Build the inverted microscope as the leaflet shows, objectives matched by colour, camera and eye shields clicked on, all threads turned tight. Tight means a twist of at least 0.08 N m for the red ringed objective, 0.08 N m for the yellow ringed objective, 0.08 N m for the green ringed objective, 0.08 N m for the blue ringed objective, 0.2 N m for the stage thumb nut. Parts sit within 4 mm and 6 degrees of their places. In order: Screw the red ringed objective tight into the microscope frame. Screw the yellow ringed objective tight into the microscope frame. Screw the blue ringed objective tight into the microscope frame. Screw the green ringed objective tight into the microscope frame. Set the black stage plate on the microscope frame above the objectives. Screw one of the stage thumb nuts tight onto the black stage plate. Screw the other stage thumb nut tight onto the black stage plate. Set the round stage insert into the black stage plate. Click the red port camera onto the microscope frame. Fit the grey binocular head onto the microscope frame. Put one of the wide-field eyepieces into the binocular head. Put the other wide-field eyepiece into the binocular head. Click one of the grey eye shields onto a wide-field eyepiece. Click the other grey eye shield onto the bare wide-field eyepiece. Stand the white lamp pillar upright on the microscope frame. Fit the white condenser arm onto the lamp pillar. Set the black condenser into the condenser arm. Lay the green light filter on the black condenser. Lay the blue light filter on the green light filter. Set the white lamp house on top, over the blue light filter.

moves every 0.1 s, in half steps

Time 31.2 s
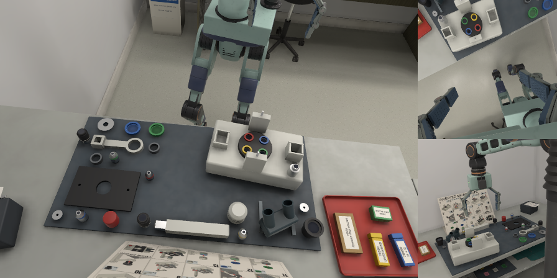C556 R549600411500600501404500527138e530521496

hold
B504499502
B513495506
B525490512
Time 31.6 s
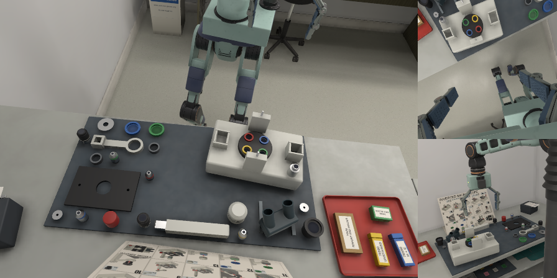C556 R549600408500600501403500526138e529521494

B537486518
B547484523
B553482525
B558480528
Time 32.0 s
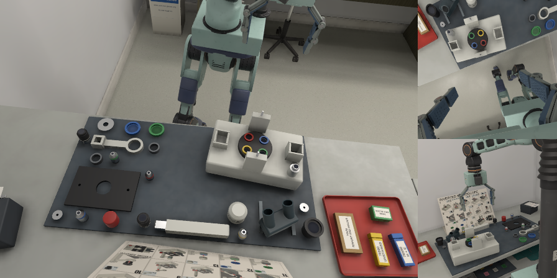C556 R545600394500600501402500520138e519521477

B558479528
B555480526
B549483523
B539487519
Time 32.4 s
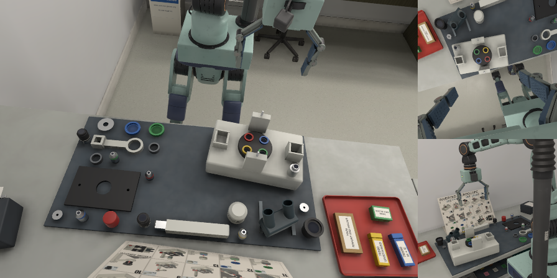C556 R539601371500600501401500511138e508521454

B529490515
B518493509
hold
hold
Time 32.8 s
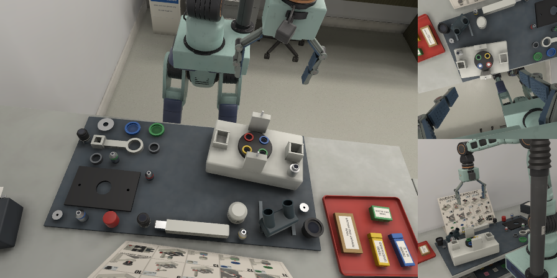C556 R539600366500600501400500509138e504521445

hold
hold
hold
hold
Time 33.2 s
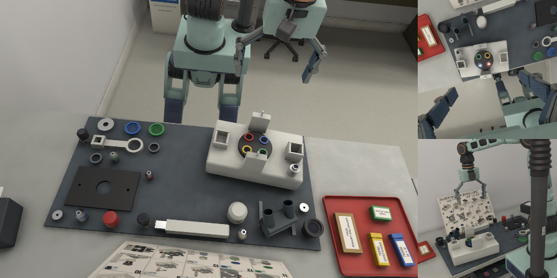C556 R539600366500600501400500509138e505521446

R477516494500492500500
R453532484500480500500
R426550476500464500500
R409562471500450500482
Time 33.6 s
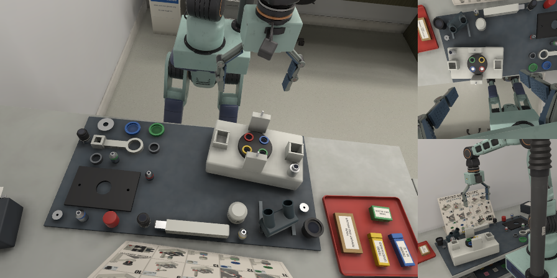C556 R527609362500600501401500488138e503521445

R401568470500440500500
R401566468498432500460
R403566469498426500460
R405566471498424502460
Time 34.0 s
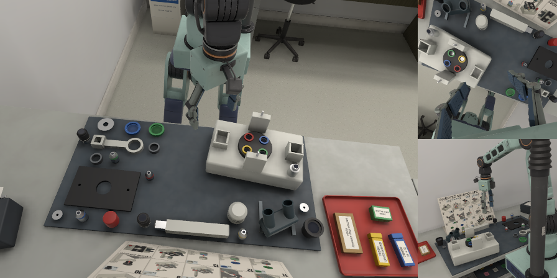C556 R505624356501600501420501440091e497523438

R405568469498422502460
R405568469498422502461
R403572469498422500500
R403574469498422500500e430534451
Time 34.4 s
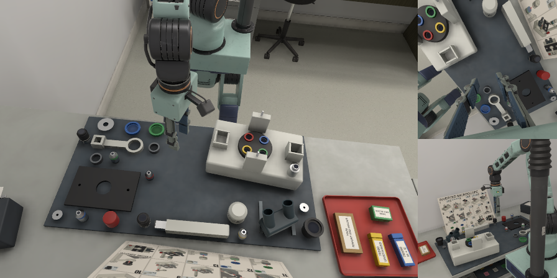C556 R484640349501600501467501406044e487527428

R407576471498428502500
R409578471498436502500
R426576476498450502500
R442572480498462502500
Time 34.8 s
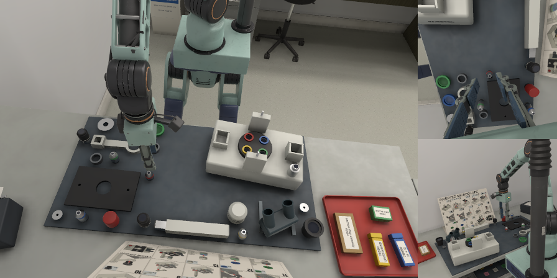C556 R466657344501600501511501401044e471537417

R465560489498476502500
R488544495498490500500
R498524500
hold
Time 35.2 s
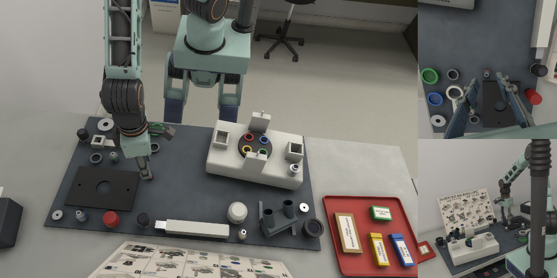C556 R463665343501600500519500402044e466543413

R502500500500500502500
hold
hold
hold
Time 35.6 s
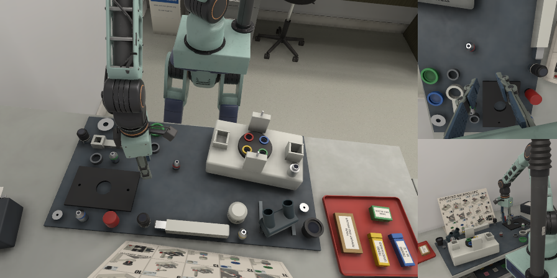C556 R463665343500600501519501402044e466542413

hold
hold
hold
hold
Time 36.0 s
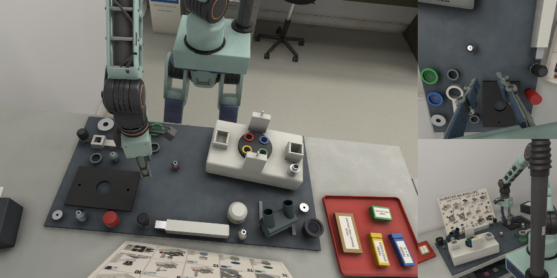C556 R463665343500600501519501402044e466542413

R521490510500494500500
R544480523500488500500
R569472535500478500500
R581474540500470500500
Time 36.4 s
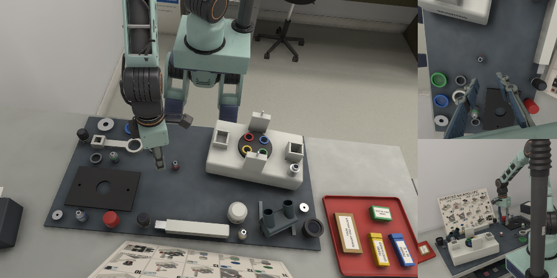C556 R474660348500600500531500405044e471538417

R577488538502472500500
R560506529502478500500
R533524515
R510530505500496498500
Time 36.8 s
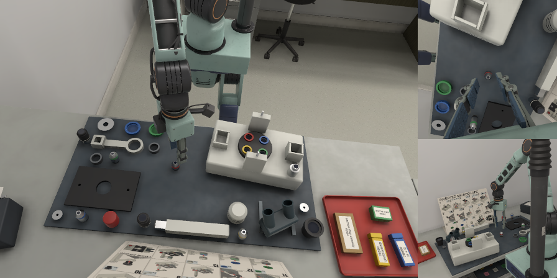C556 R485663354499600501543501410044e476534419

R502522502
R500508498
hold
hold
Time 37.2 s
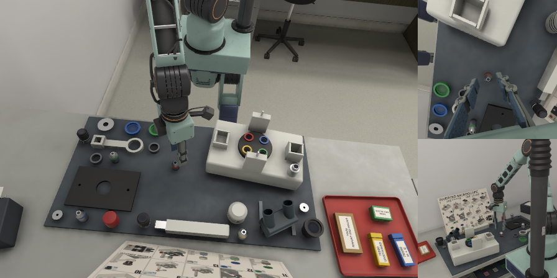C556 R485665353500600501544500410044e475536417

R494516496
R488532495
R485544493
R490544495
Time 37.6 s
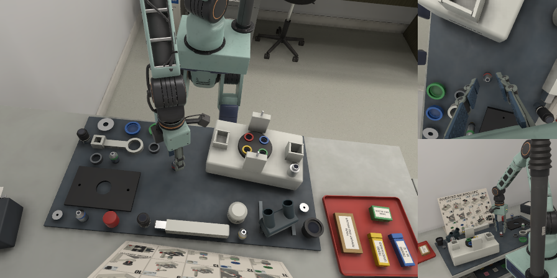C556 R483672352500600501544501410044e472539414

R496538496
R500530498
R500516500
hold
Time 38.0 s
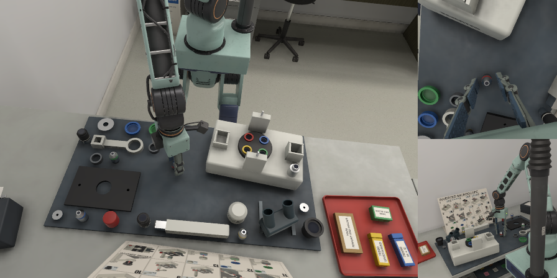C556 R482677352500600501544501410044e471542410

hold
R500500502500500500475
hold
hold
hold
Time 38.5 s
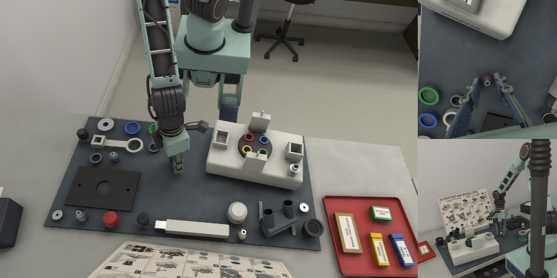C556 R482677352500600501544501410027e471542410

hold
hold
hold
R500498500500500500495
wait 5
R500478500
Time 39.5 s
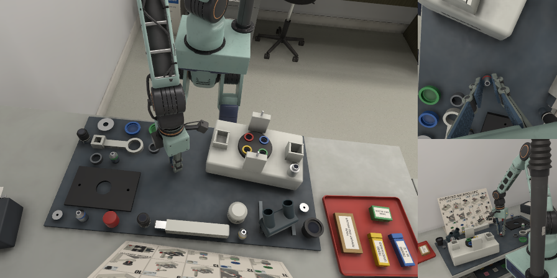C556 R482677352500600501544501410023e471542410

R504450500500496502500
R516426505500488502500
R537412511502482500500
R560414519502474500500
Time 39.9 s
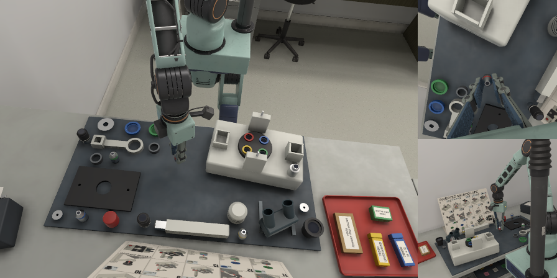C556 R486662353499600501551501414023e475535418

R578426524500470500500
R590444527502466500500
R599454530502464498500
R603464532502464498500
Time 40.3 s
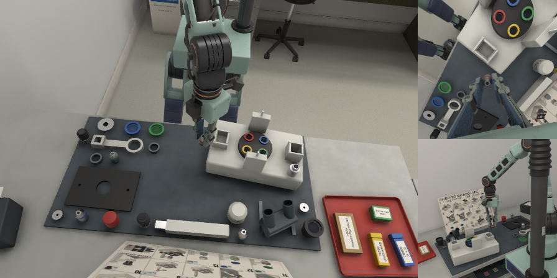C556 R503650358499600501569501427023e485528427

R605472534502464498500
R609482532502468498500
R605494530500472498500
R588512527500478498500
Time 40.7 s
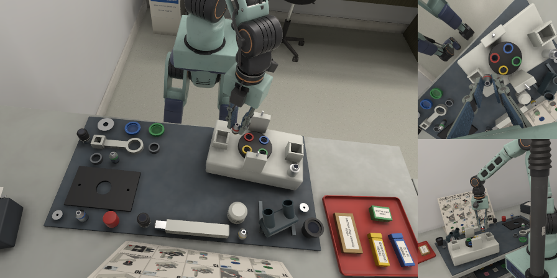C556 R528644366499600501586501449023e492526429

R566526521500484500500e505512465
R535534509502492498500e497516464
R512534501e496514472
R500520500500500498500e497506486
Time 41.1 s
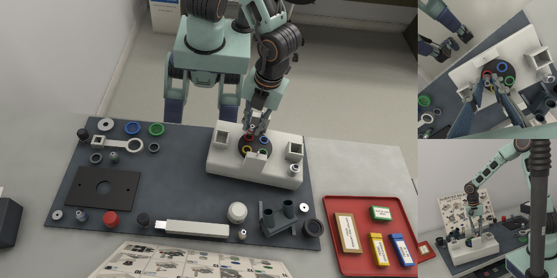C556 R538650369499600502590501456023e492529422

Re498500498
hold
hold
R500500500
R500504500
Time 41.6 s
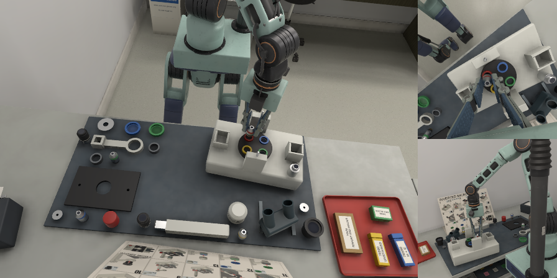C556 R538652369500600501590501456023e492529422

R500506500
R500508500
R500508500
R500506500
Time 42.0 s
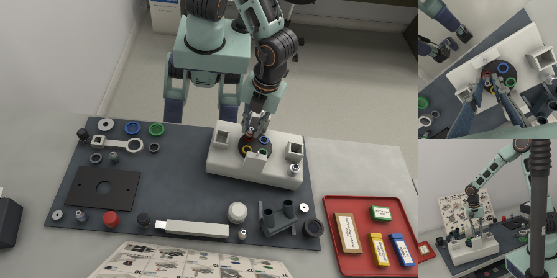C556 R538653369500600501590501456023e492530420

R500506500
R500508500
R500510500
R500508500
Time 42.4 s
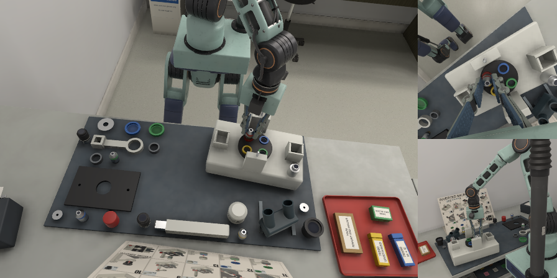C556 R538655369500600501590501456023e492530419

R500506500
R500500500
hold
hold
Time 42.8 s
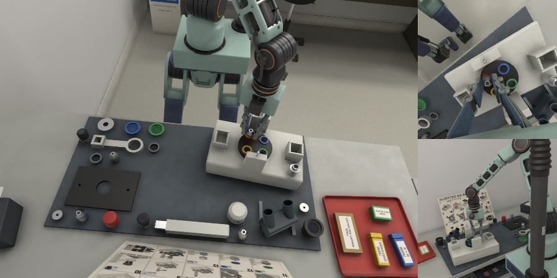C556 R538656369500600501590501456023e492530419

hold
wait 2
R500500500500546500500
R500500500500592500500
R500500502500606500500
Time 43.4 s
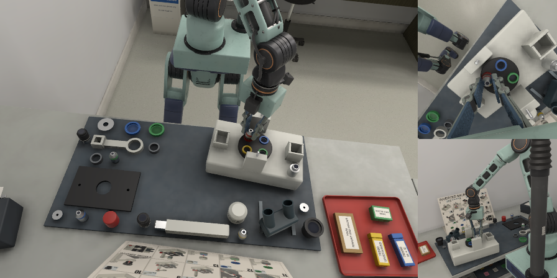C556 R538656369500600501570501428023e495529420

R500500502500608500500
R500500502500608500500
R500500502500608498500
R500500502500608498500
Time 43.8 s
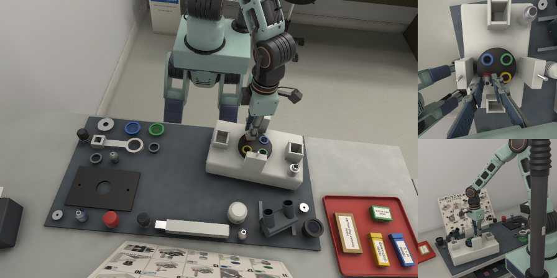C556 R537656369500600501506501400023e500528424

R500500502500610500500
R500500502500608500500
R500500502500608500500
R500500500500608500500
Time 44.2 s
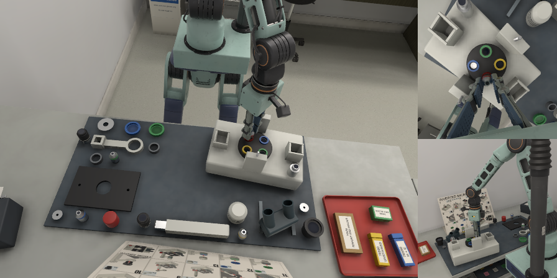C556 R537656369500600499423500436023e505526426

R502500500500608500500
R502500500500610500500
R500500500500608498500
R500500500500608498500
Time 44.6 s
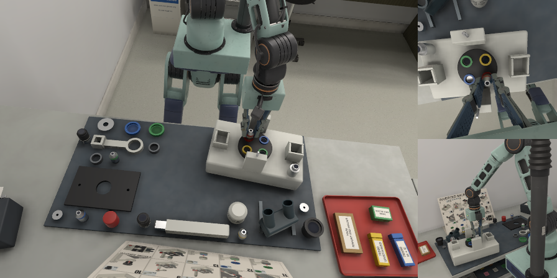C556 R538656369499600499401499513023e509526428

R500500500500608500500
R502500500500608498500
R500500500500608498500
R500500500500608500500
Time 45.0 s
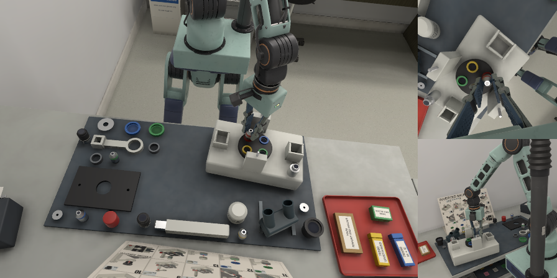C556 R538656369499600500442499582023e512526428

R500500500500608500500
R500500500500610500500
R500500500500610500500
R500500500500608500500
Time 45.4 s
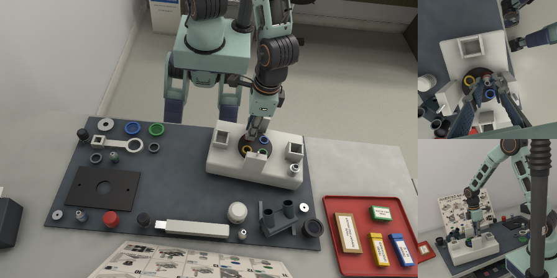C556 R538656369498600501511499599023e516526429

R500500500500600500500
R500500500500564500500
hold
hold
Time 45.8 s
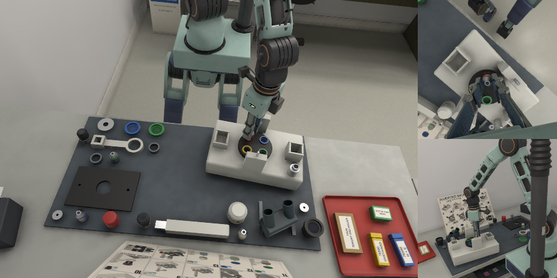C556 R538656369498600501564500577023e517527429

R500500500500500500500
hold
R500500500500500500510
R500500500500500500508
hold
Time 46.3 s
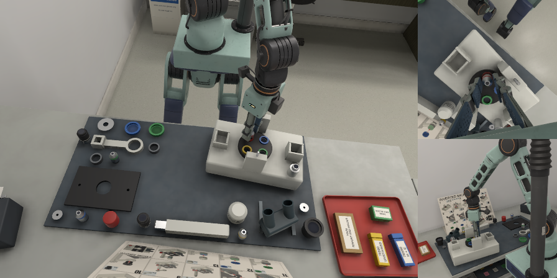C556 R538656369498600501564500577031e517527429

hold
R500500502500492500500
R500498502500452498500
R500496500498410498500
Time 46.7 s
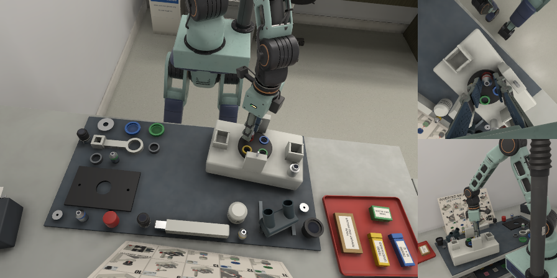C556 R538656369499600501559500581031e517526429

R498498500498390498500
R500500500500386500500
R500500498500386500500
R500500498500388500500
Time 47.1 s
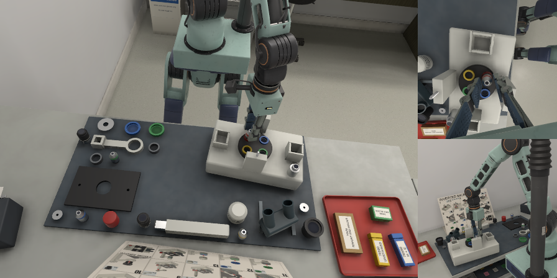C556 R538656369499600500470500595031e513526429

R500500500500386500500e479500492
R500500500500386500500
R500500500500388500500
R500500500500388500500
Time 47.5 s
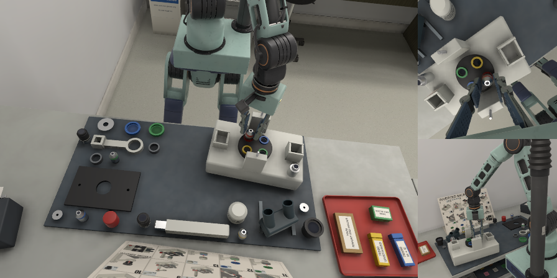C556 R538655369500600500408500539031e509526428

R500500500500386502500
R500500500500390502500
R500500500500386500500
R500500500502386500500
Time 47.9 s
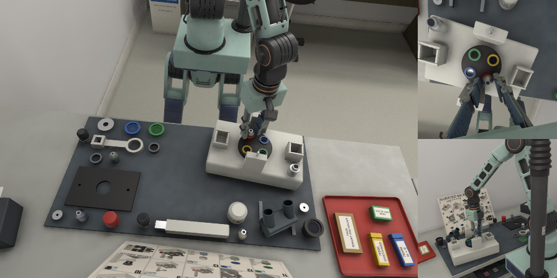C556 R538655369500600500411500455031e506526426

R500500500500388500500
R500500500500388500500
R498500500500388500500
R500500500500388500500
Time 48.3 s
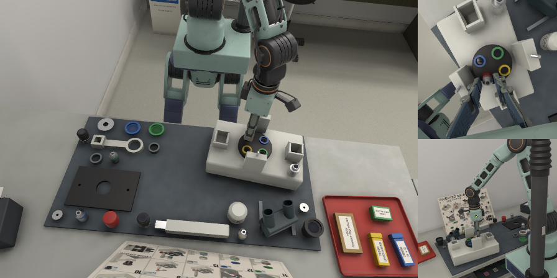C556 R538655369500600501475501403031e502527424

R500500500500386500500
R500500500500386502500e471508486
R500500500500386500500
R500500500500386500500
